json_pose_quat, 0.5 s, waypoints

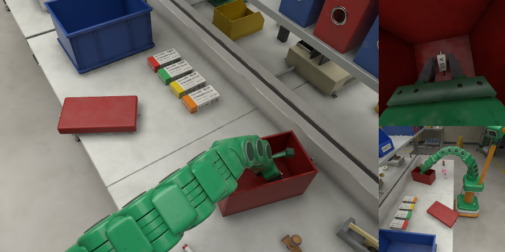R 851 119 38, 54 -16 -83, -28 -96 0, 36. Camera 275 -160 992, 36 51 -78, 84 -55 2
{"arm": {"position": [0.851, 0.119, 0.038], "rotation": [0.042, 0.946, -0.137, 0.291], "gripper": 0.036}}

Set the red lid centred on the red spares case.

{"arm": {"position": [0.837, 0.123, 0.089]}}
